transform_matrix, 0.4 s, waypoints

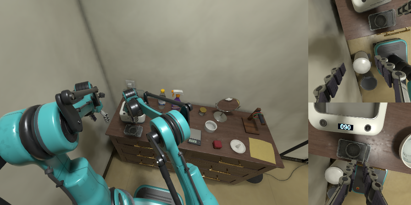R 533 254 173, 0 0 -100, 0 -100 0, 16. L 430 425 281, 0 0 -100, 0 -100 0, 73. Camera 51 19 968, 64 12 -76, 19 -98 0
right matrix: 1.000 -0.001 0.001 0.533 -0.001 -1.000 0.005 0.254 0.001 -0.005 -1.000 0.173; gripper: 0.016
left matrix: 1.000 0.000 -0.004 0.430 0.000 -1.000 -0.002 0.425 -0.004 0.002 -1.000 0.281; gripper: 0.073

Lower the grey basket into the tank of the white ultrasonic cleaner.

right matrix: 1.000 0.000 -0.001 0.535 0.000 -1.000 -0.002 0.142 -0.001 0.002 -1.000 0.213; gripper: 0.060
left matrix: 1.000 0.000 -0.001 0.478 0.000 -1.000 -0.001 0.332 -0.001 0.001 -1.000 0.241; gripper: 0.030
